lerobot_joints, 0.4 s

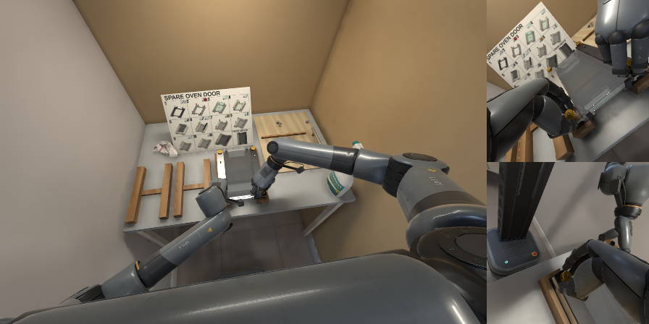R joints 42 48 -68 86 101 -62 -90, 454 -141 49, 1 0 -100, -51 86 -1, 23, tips 17 27 123, 25 67 124, 6 66 125, -13 40 66. L joints 7 22 -57 98 -15 -62 64, 454 25 51, -1 -2 -100, -100 9 1, 23, tips 17 -27 124, 25 -66 125, 6 -66 124, -13 -40 67. Torso joints 846. Base. Camera 120 -10 760, 57 -8 -82, -14 -99 0
{"right_j1.pos": 41.7, "right_j2.pos": 47.6, "right_j3.pos": -68.4, "right_j4.pos": 86.5, "right_j5.pos": 101.3, "right_j6.pos": -62.2, "right_j7.pos": -89.7, "right_grip.pos": 24, "right_thumb_x.pos": 17.0, "right_thumb_y.pos": 26.9, "right_thumb_z.pos": 123.2, "right_index_x.pos": 25.3, "right_index_y.pos": 66.8, "right_index_z.pos": 124.4, "right_middle_x.pos": 5.6, "right_middle_y.pos": 66.5, "right_middle_z.pos": 124.6, "right_ring_x.pos": -13.1, "right_ring_y.pos": 40.3, "right_ring_z.pos": 65.8, "left_j1.pos": 6.7, "left_j2.pos": 22.4, "left_j3.pos": -57.3, "left_j4.pos": 97.9, "left_j5.pos": -14.5, "left_j6.pos": -61.9, "left_j7.pos": 63.7, "left_grip.pos": 23, "left_thumb_x.pos": 16.6, "left_thumb_y.pos": -27.3, "left_thumb_z.pos": 123.6, "left_index_x.pos": 25.3, "left_index_y.pos": -66.5, "left_index_z.pos": 124.6, "left_middle_x.pos": 5.6, "left_middle_y.pos": -66.2, "left_middle_z.pos": 124.5, "left_ring_x.pos": -13.1, "left_ring_y.pos": -40.3, "left_ring_z.pos": 66.7, "t1.pos": 845.7, "forward.pos": 0.0, "left.pos": 0.0, "turn_left.pos": 0.0}

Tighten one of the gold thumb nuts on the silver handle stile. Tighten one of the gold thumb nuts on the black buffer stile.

{"right_j1.pos": 47.1, "right_j2.pos": 40.4, "right_j3.pos": -71.3, "right_j4.pos": 78.3, "right_j5.pos": 101.1, "right_j6.pos": -76.6, "right_j7.pos": -108.4, "right_grip.pos": 24, "right_thumb_x.pos": 17.0, "right_thumb_y.pos": 26.8, "right_thumb_z.pos": 123.2, "right_index_x.pos": 25.4, "right_index_y.pos": 66.1, "right_index_z.pos": 125.2, "right_middle_x.pos": 5.6, "right_middle_y.pos": 66.3, "right_middle_z.pos": 124.2, "right_ring_x.pos": -13.1, "right_ring_y.pos": 40.3, "right_ring_z.pos": 66.9, "left_j1.pos": 5.5, "left_j2.pos": 12.1, "left_j3.pos": -55.8, "left_j4.pos": 90.9, "left_j5.pos": -25.5, "left_j6.pos": -76.4, "left_j7.pos": 82.5, "left_grip.pos": 24, "left_thumb_x.pos": 16.6, "left_thumb_y.pos": -27.7, "left_thumb_z.pos": 123.3, "left_index_x.pos": 25.3, "left_index_y.pos": -67.1, "left_index_z.pos": 124.6, "left_middle_x.pos": 5.6, "left_middle_y.pos": -66.3, "left_middle_z.pos": 124.5, "left_ring_x.pos": -13.2, "left_ring_y.pos": -40.3, "left_ring_z.pos": 66.2, "t1.pos": 845.9, "forward.pos": 0.0, "left.pos": 0.0, "turn_left.pos": 0.0}
